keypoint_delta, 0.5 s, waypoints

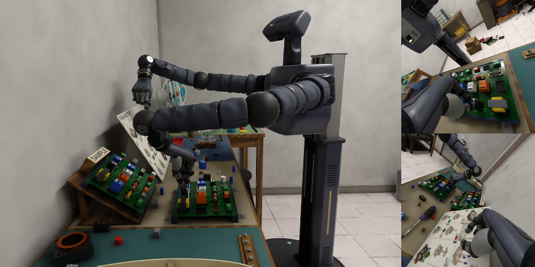R -231 135 1147, 0 100 0, -2 0 -100, 8, tips 15 31 124, 15 63 126, 7 44 74, -10 40 66, -21 39 59. L -59 322 769, -2 100 -1, -89 -2 -46, 0, tips 15 -40 124, 17 -50 125, 6 -44 68, -10 -42 60, -21 -40 54. Base. Camera 401, -1 21 98, 100 3 0

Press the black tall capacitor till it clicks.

R495503496502500501502500501t500500500i500500500m500500501r500500501l500500500 L499508499503501501503500500t500497499i500502499m500500501r500499500l501500500 B500500500
